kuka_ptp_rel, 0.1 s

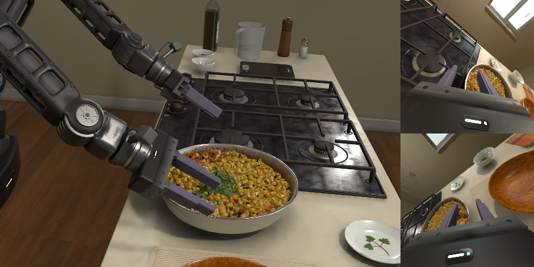R joints -65 35 -69 119 134 18 77, 660 -144 146, 84 13 -53, -10 -92 -37, 49. L joints 58 19 60 121 52 -20 122, 647 238 145, 84 -7 -53, 16 -91 38, 58. Torso joints 569. Camera 676 -875 624, -5 90 -44, 100 8 6

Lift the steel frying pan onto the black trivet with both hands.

R: PTP_REL {A1 -2.64, A2 -5.13, A3 -1.91, A4 0.82, A5 -2.87, A6 -3.31, A7 -0.78}
R: GRIP(77.5)
L: PTP_REL {A1 3.32, A2 -5.58, A3 0.99, A4 0.58, A5 1.00, A6 5.11, A7 1.70}
L: GRIP(76.8)
